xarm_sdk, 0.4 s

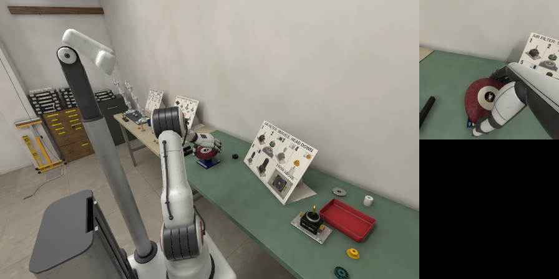R 461 580 94, 14 35 -93, 98 -20 7, 136, tips 21 -16 174, 31 151 176, 5 149 178, -18 144 173, -39 143 148. Base. Camera -22 -403 715, 42 79 -44, 86 -51 -10
arm.set_servo_cartesian([461.1, 580.3, 93.7, 175.7, -21.8, 80.1])
arm.set_gripper_position(850)
arm.move_thumb(21.2, -15.8, 174.5)
arm.move_index(30.7, 151.1, 175.8)
arm.move_middle(5.1, 148.8, 177.5)
arm.move_ring(-17.7, 144.0, 172.6)
arm.move_little(-39.3, 142.9, 148.1)
base.move(0.0, 0.0, 0.0)

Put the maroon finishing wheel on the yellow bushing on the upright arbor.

arm.set_servo_cartesian([465.2, 578.9, 90.7, 176.0, -21.7, 80.0])
arm.set_gripper_position(806)
arm.move_thumb(18.2, 16.2, 178.5)
arm.move_index(27.7, 123.1, 181.8)
arm.move_middle(6.0, 131.8, 178.9)
arm.move_ring(-16.5, 137.2, 173.7)
arm.move_little(-38.8, 142.5, 148.2)
base.move(-0.1, 0.1, 0.0)
